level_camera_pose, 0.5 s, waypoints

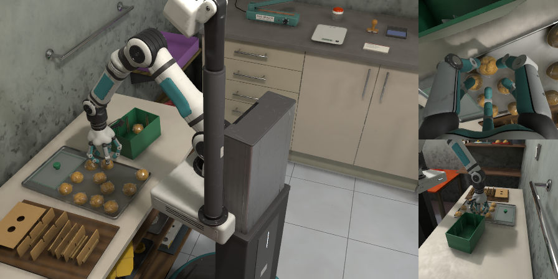R -422 1158 1367, 1 100 0, -20 0 -98, 58, tips 0 -37 147, 35 -11 146, 22 30 147, -22 30 147, -35 -11 147. Base. Camera 1223, 0 62 79, 100 0 0
R394789592501600500480500402058t500500500i500500500m500500500r500500500l500500500 B500500500

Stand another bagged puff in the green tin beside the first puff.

R395797592500600500480500402049t500504500i496501499m497496499r503497499l505502498
